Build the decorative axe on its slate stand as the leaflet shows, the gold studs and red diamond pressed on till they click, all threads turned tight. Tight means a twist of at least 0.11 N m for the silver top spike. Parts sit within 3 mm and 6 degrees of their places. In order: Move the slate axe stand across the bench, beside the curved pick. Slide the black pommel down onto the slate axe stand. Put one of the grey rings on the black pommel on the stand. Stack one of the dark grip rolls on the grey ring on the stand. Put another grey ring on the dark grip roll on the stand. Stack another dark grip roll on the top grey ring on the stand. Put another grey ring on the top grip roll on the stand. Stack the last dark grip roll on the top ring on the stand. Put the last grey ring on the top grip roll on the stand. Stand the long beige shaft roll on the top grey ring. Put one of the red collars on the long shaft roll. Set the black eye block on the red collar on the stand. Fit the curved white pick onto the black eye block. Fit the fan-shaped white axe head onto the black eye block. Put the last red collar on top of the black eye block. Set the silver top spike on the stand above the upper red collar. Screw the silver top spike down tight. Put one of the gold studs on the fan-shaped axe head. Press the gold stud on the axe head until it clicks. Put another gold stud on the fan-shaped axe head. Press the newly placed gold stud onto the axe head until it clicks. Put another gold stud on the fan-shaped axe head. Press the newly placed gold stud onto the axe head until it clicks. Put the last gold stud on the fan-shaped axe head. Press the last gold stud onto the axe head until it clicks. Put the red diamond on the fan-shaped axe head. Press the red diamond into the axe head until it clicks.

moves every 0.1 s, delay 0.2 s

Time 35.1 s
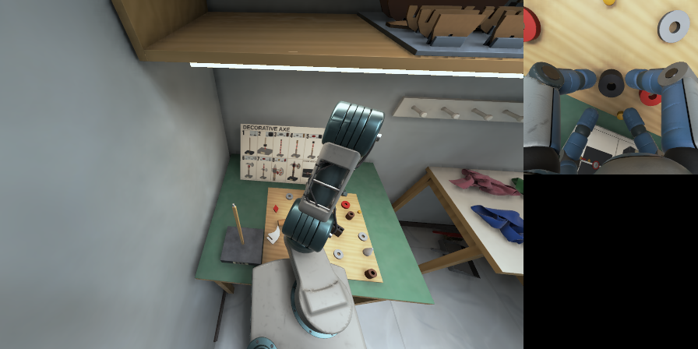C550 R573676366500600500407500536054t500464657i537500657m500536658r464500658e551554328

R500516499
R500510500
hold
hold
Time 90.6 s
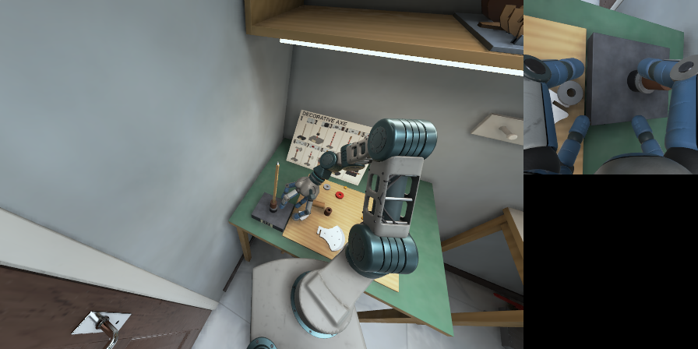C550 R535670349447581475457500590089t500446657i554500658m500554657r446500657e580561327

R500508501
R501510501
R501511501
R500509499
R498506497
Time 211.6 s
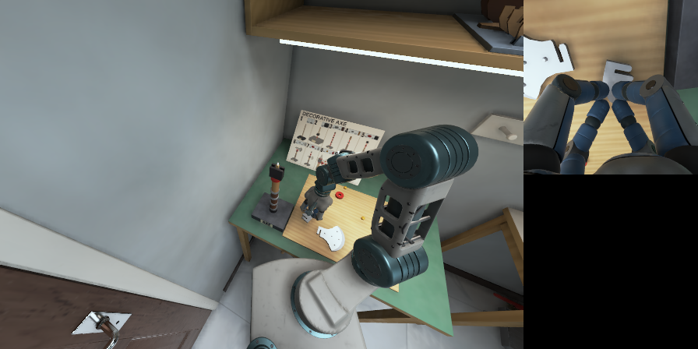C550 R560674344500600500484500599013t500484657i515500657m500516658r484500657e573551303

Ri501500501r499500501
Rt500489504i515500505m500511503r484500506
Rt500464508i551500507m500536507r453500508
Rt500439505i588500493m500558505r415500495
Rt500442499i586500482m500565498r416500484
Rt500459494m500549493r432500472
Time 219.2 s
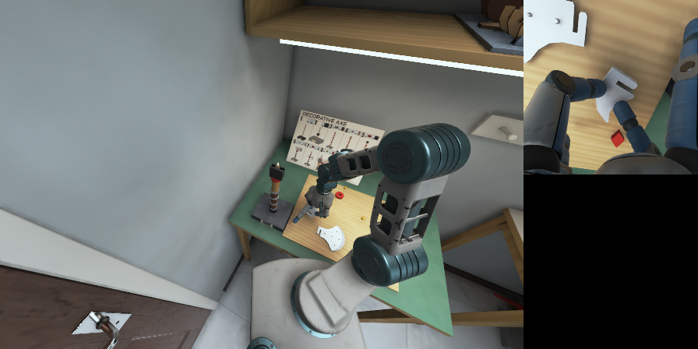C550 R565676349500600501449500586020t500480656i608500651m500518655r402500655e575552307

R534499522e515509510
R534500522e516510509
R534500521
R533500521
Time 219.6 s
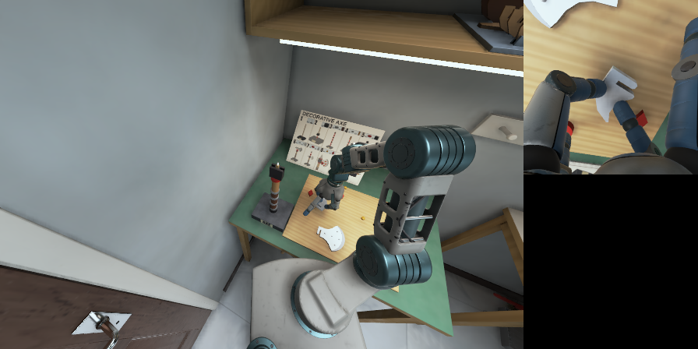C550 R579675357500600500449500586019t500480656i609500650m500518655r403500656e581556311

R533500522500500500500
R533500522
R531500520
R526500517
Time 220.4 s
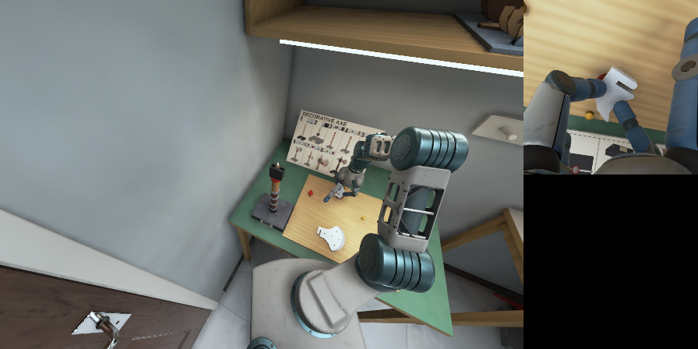C550 R604675373500600500449500586019t500480656i609500650m500518655r403500656e592563320

R501500500
hold
hold
R499504500501501497500
R498508500502501495500
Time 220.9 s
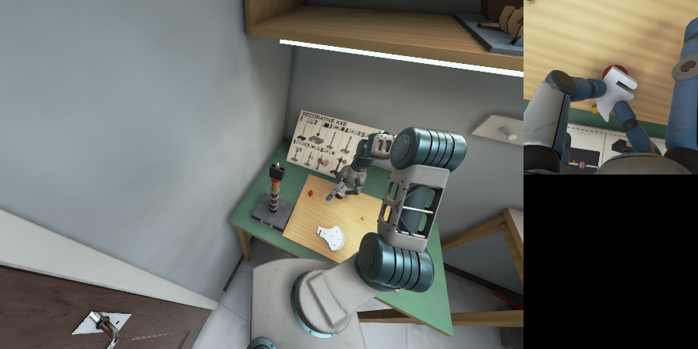C550 R606675374500600500449500586019t500480656i609500650m500518655r403500656e592564321

R498510500503500495500
R500510500502500495500
R500508500501500497500
R499506501
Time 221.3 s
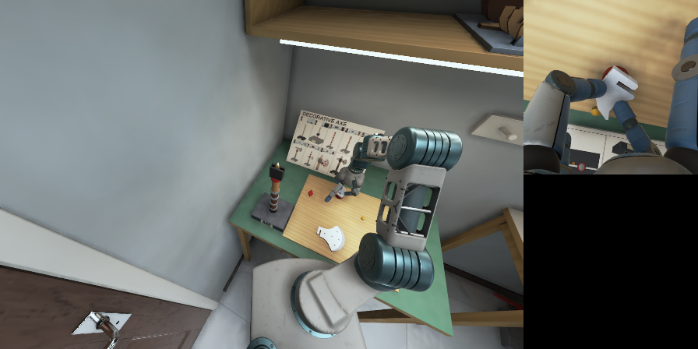C550 R605678374506600503449501586019t500480656i609500650m500518655r403500656e590564322

hold
Rm500496498
Rt500498500i504500497m500501500r493500497
Rt500491501i506500496m500510501r482500490
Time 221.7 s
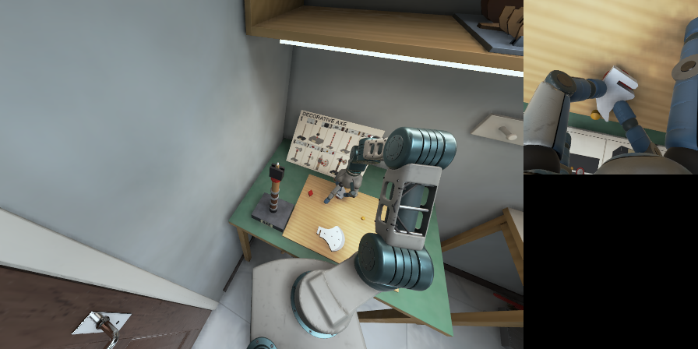C550 R605681374508600503449501586019t500480656i609500650m500518655r403500656e589564323

Rt500486501i512500490m500516502r479500487
Rm500515502r483500488
Ri509500492r488500490
Rr492500493
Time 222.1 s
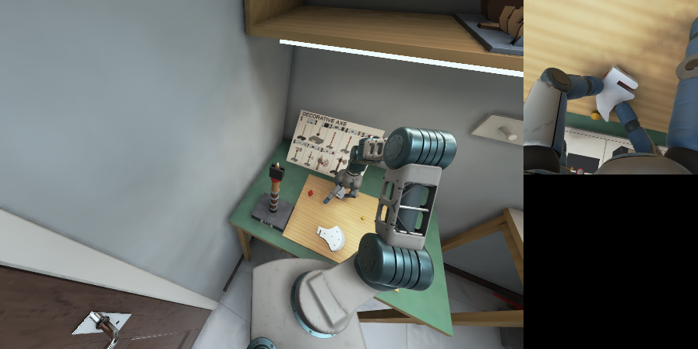C550 R605681374508600503449501586039t500470657i617500645m500528657r386500646e589564323

Ri503500497
hold
hold
R499503499499500504500
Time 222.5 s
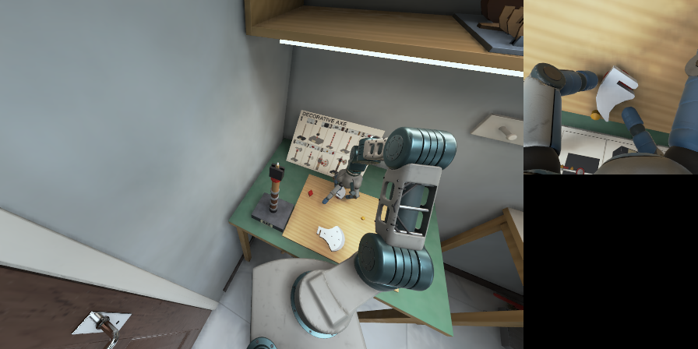C550 R605681374508600503449501586050t500466657i623500639m500534657r377500638e589564323

R499505498497499507500
R501506498497499506500
R500506500499500503500
hold
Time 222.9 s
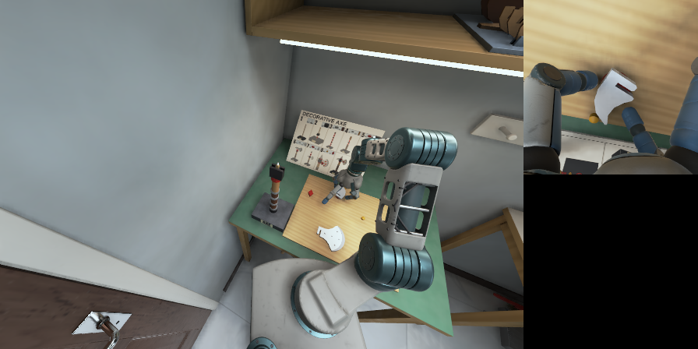C550 R605682374502600501449500586050t500466657i624500638m500534658r376500638e592566324

R500501500500500501500
hold
Rt500511500m500488500
hold
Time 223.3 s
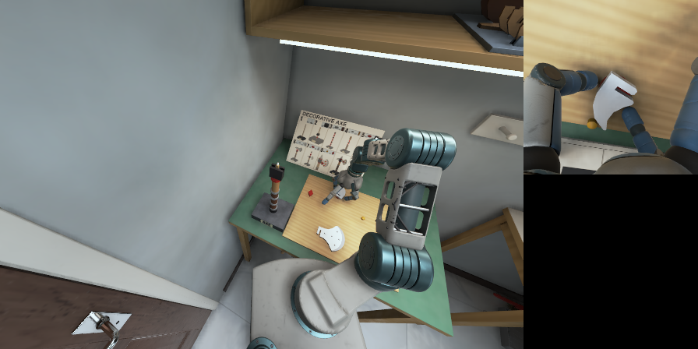C550 R605683374500600500449500586050t500466657i624500638m500534658r376500638e593567324

Rt500503500m500498499
Rt500502498i498500502m500494497r502500502
Rt500506497i494500505m500488495r505500504
Rt500510496i493500506m500483493r507500506
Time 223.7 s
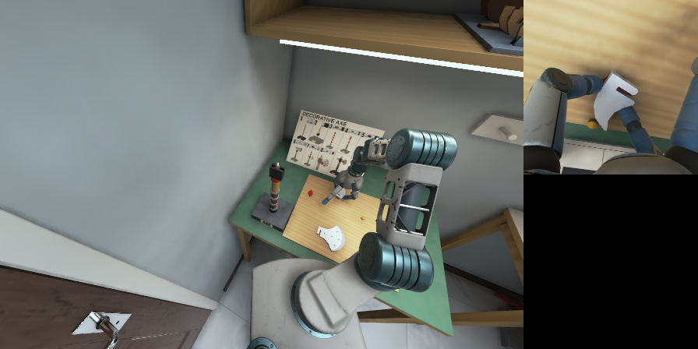C550 R605683374500600500449500586037t500473657i624500638m500528658r376500638e593567324

Ri493500505m500485494r507500505
Ri493500505r507500505
Ri493500505r507500505
Ri493500505r507500505
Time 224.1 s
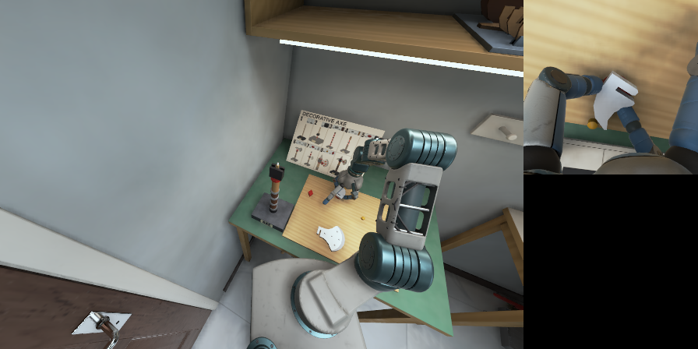C550 R605683374500600500449500586032t500474656i616500644m500525657r383500644e593567324

Ri493500505r507500505
R500498500i493500504r507500504
R499491500i493500504r507500504
R497482499i492500504r507500504
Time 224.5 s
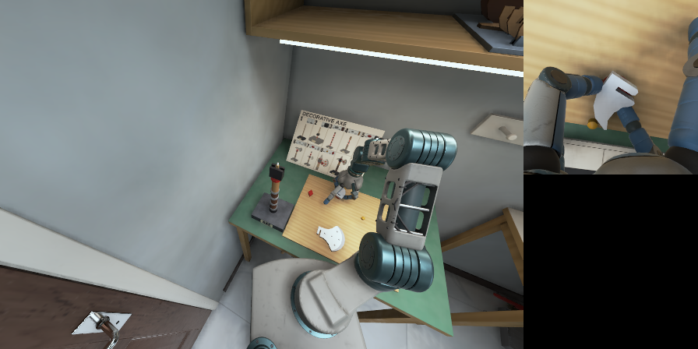C550 R605683374500600500449500586032t500474656i609500650m500525657r391500649e593567324

R490470498
R482460496i494500503r505500503
R473454494r505500503
R468453493
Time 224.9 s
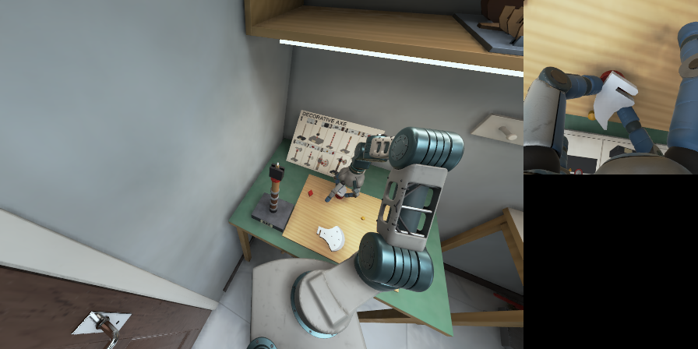C550 R602674373500600501449499586032t500474656i601500654m500525657r398500653e589560318

R472461493499500500500
R479472495
R489486498
R496495499
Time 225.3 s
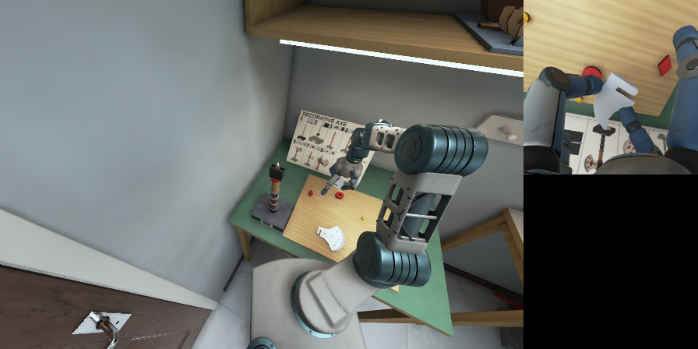C550 R591656371500600501449499586032t500474656i598500655m500525657r402500656e583553309

hold
hold
hold
B498500500
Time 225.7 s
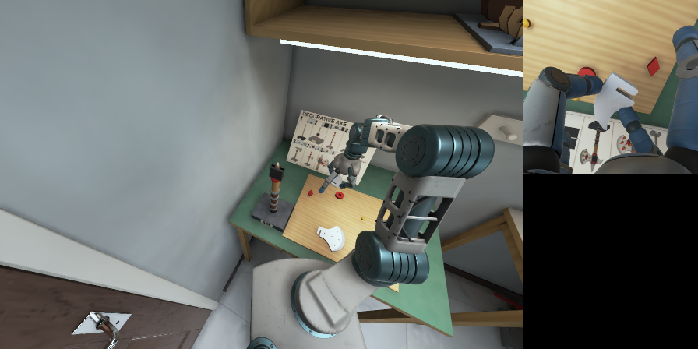C550 R589654370500600500449500586032t500474656i598500655m500525657r402500656e583552308

B491500500
R500500500 B481500500
B472500501
B463500501
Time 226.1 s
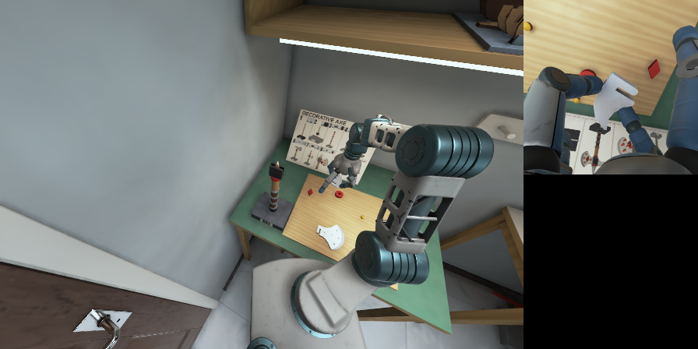C550 R589654370500600500449500586032t500474656i598500655m500525657r402500656e583553308

B455500502
B448500501
B442500501
B437500500
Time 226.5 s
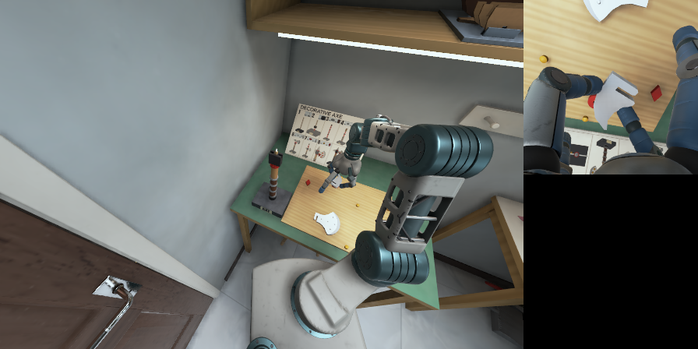C550 R589654370500600500449500586032t500474656i598500655m500525657r402500656e583553308

B434500500
B433500500
B433500500
B434500500
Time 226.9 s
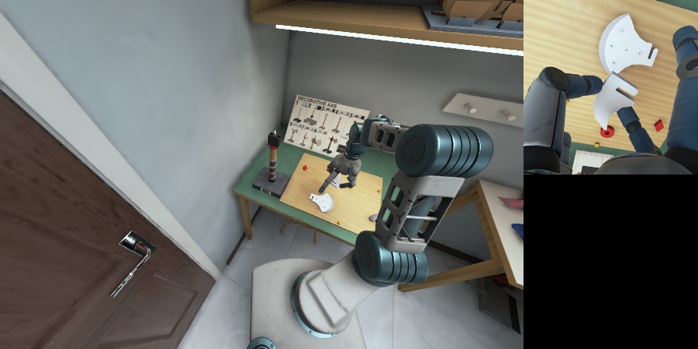C550 R589654370500600500449500586032t500474656i598500655m500525657r402500656e583553308

B437500500
B441500500
B447500500
B453500500
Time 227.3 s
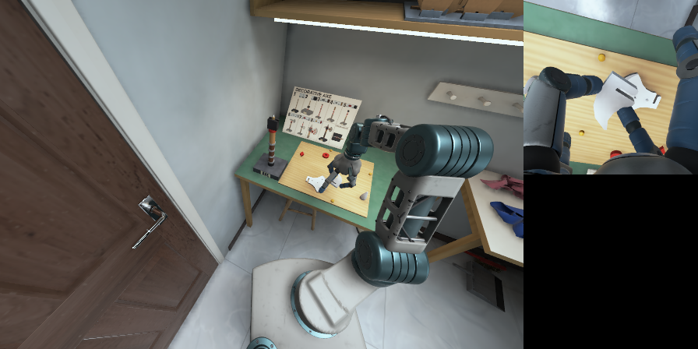C550 R589654370500600500449500586032t500474656i598500655m500525657r402500656e583553308

B461500500
B470500500
B479500500
B489500500
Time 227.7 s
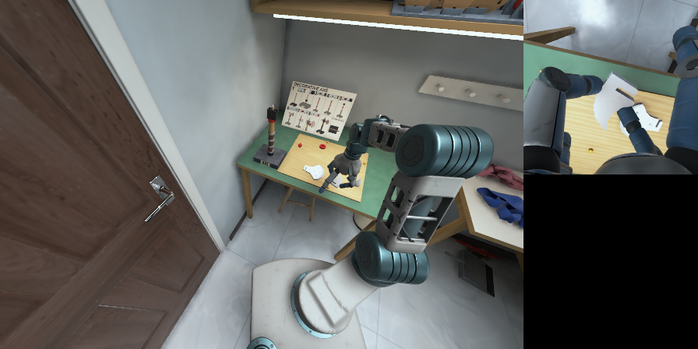C550 R589654370500600500449500586032t500474656i598500655m500525657r402500656e583552309

hold
hold
hold
hold
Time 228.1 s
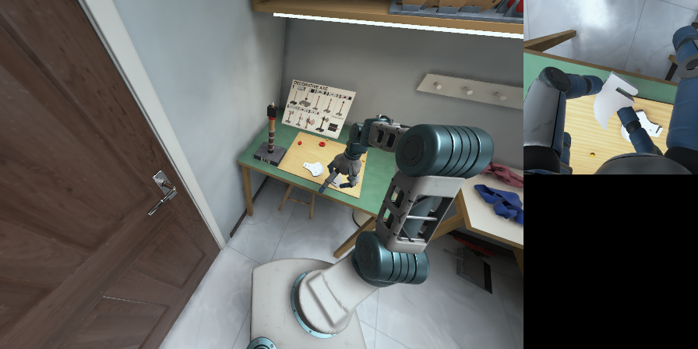C550 R589654370500600500449500586032t500474656i598500655m500525657r402500656e583552308

hold
hold
R489493506504496500500
R477486513508492499500
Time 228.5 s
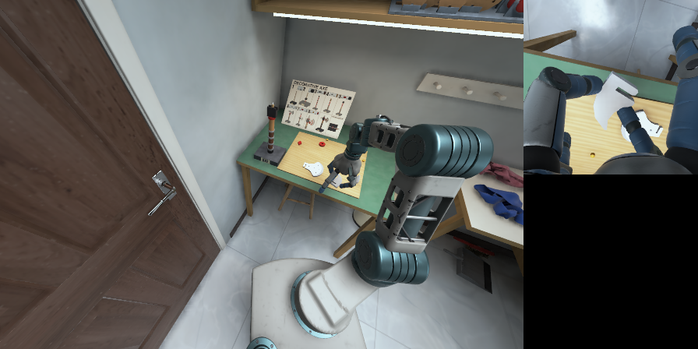C550 R589654370500600500449500586032t500474656i598500655m500525657r402500656e583553308

R465479520511487498500
R458474524512484497500
R454471526513482495500
R452470526513481493500
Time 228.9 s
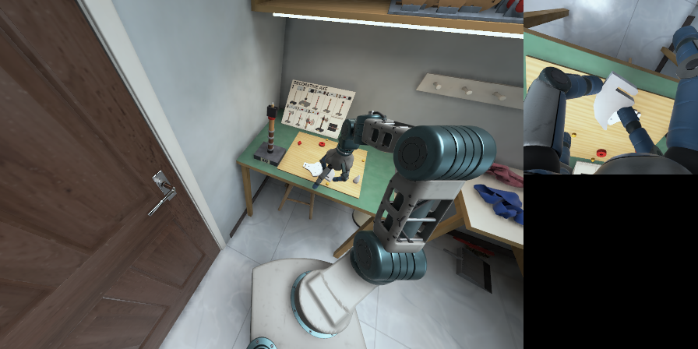C550 R576646378501599514435490575032t500474656i598500655m500525657r402500656e578550304

R452469526512481492500
R454469527511481491500
R455469527511481489500
R455469528510481487500
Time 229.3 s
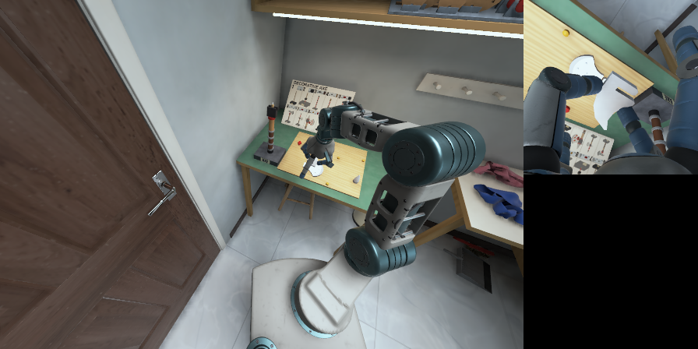C550 R557633390506595532416487552032t500474656i598500655m500525657r402500656e570548303

R456469529509481485500
R457469530509481484500
R458470531509482483500
R460470533508482481500
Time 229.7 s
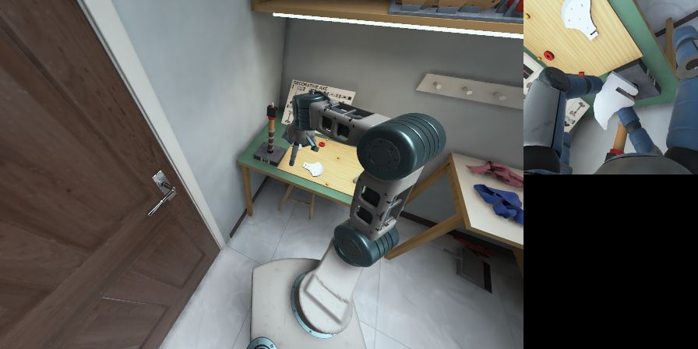C550 R538619403513587547403500525032t500474656i598500655m500525657r402500656e558549309

R462471535507482479500
R464472536507483478500
R466473538507483476500
R469475540507483475500
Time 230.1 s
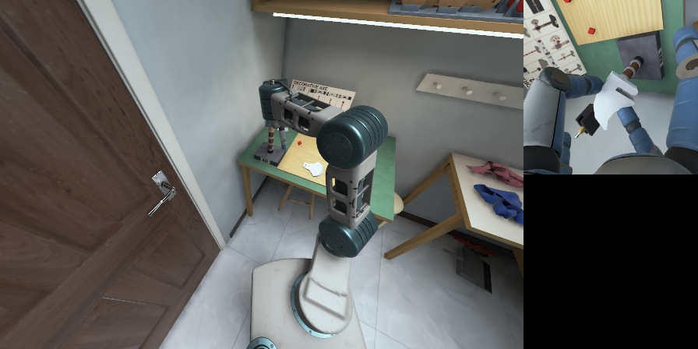C550 R523607417522577559404527500032t500474656i598500655m500525657r402500656e540552320

R473479541508484473500
R478483542508485471500
R483488542508487470500
R488494542508488469500
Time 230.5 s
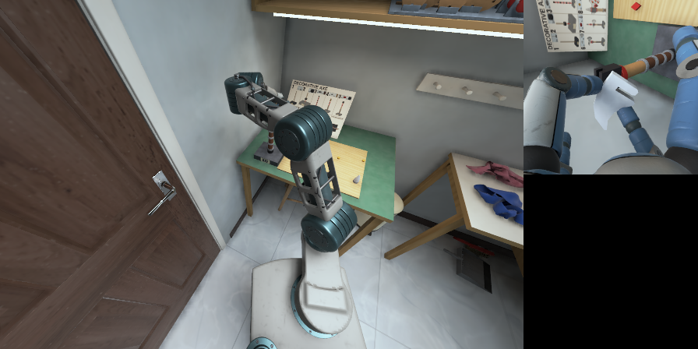C550 R511597434532561572423561482032t500474656i598500655m500525657r402500656e520558330

R494501539508490470500
R498507534508491473500
R500512525507494479500e492520514
R503515516505496486500e497517512
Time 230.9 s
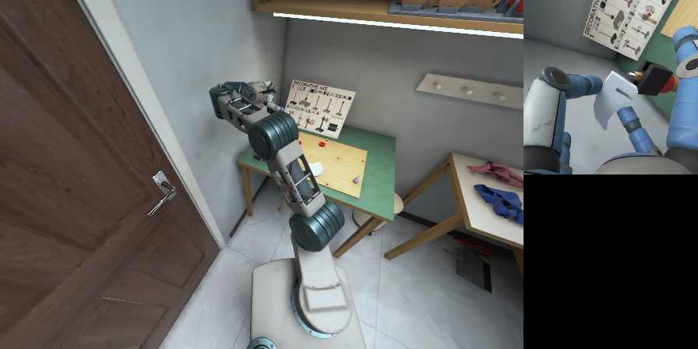C550 R507596450541539583457588479032t500474656i598500655m500525657r402500656e509567338

R503513508503498493500
R502510503
R501505501
hold
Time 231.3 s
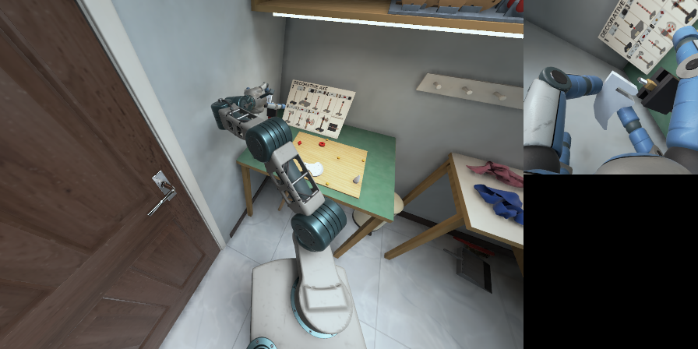C550 R508600455542530586470594482032t500474656i598500655m500525657r403500656e508572341

hold
hold
R500502500
R500505500499499501500
R500507500
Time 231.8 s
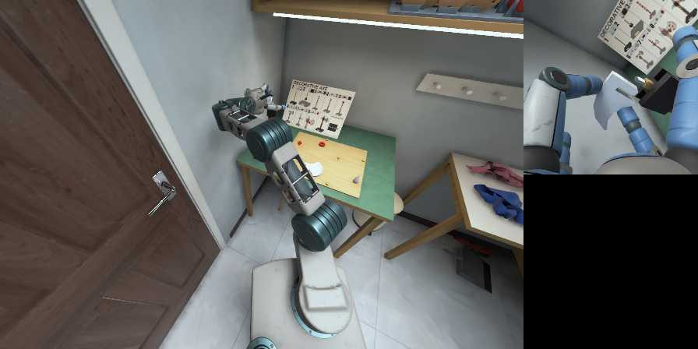C550 R508601455542530586470594482032t500474656i598500655m500525657r403500656e508572342

R501506500
R501505501501500499500
R501504502503500498500
R501503501508500496500
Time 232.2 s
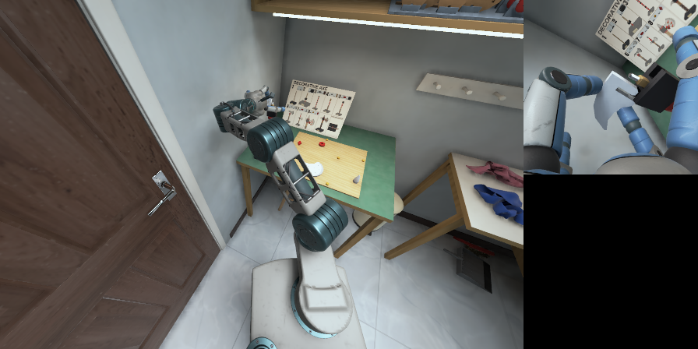C550 R508604455541530586470594482032t500474656i598500655m500525657r403500656e509572342

R500504498512500494500
R499505497514500492500
R498506497514500492500
R498507498512500494500
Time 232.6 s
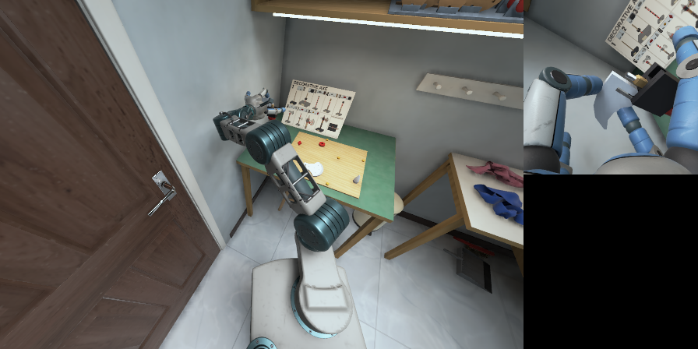C550 R508605455543514589477597496032t500474656i598500655m500525657r403500656e506576343

R499508498508500496500
R500509499504500498500
R500511499
R500512499
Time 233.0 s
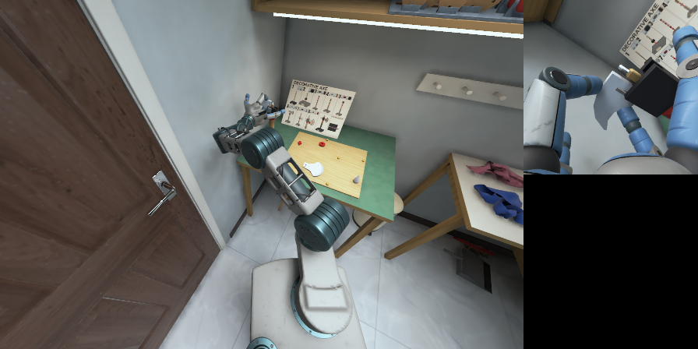C550 R508608454543500590484598508032t500474656i598500655m500525657r403500656e503582344

R500511500
R500510500
R500509500
hold
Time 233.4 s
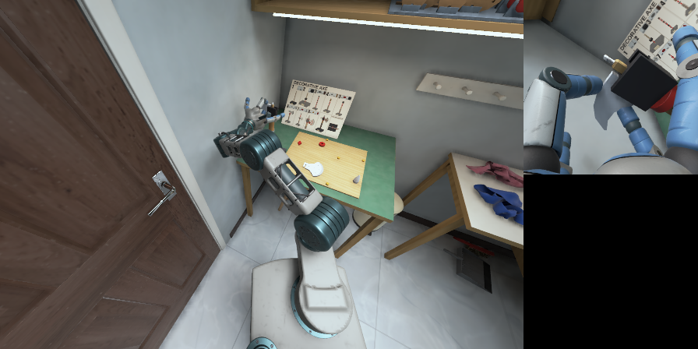C550 R508613454543500590484598508032t500474656i598500655m500525657r403500656e502585345

hold
hold
Rt500507498m500490496
Rt500502499m500497499
Rt500499500m500501500
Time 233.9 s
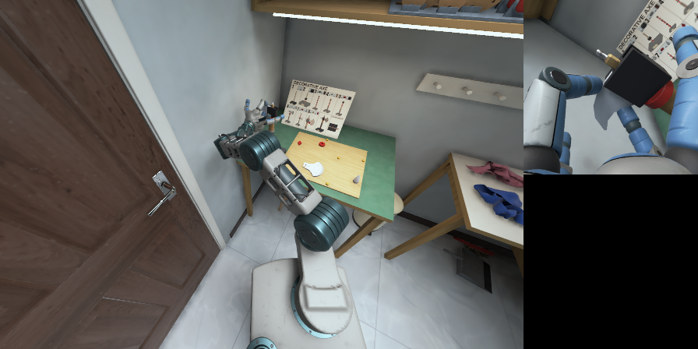C550 R508614454543500590484598508032t500474657i598500655m500525657r403500656e502585345

Rt500497500m500503500
Rt500496500m500504500
hold
Ri508500496m500503500r492500496
